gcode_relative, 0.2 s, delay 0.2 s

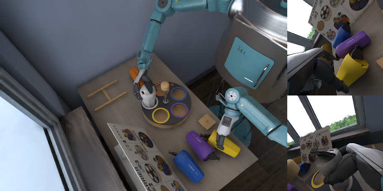R 522 -230 146, 1 89 -45, 100 -1 -1, 74, tips 14 3 125, 21 91 126, 4 92 125. L 357 169 105, -10 28 -95, -94 -35 0, 92, tips 15 7 124, 22 -100 125, 4 -100 125. Base. Camera 768 298 1015, -21 -51 -83, -83 54 -12

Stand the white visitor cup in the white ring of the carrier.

T1 G91 G1 X0.0 Y0.0 Z-10.4 A0.0 B0.0 C0.0 S59.0
T1 M100 (thumb) 1.3 -0.1 -0.2
T2 G91 G1 X0.0 Y0.0 Z0.0 A0.0 B0.0 C0.0 S92.0
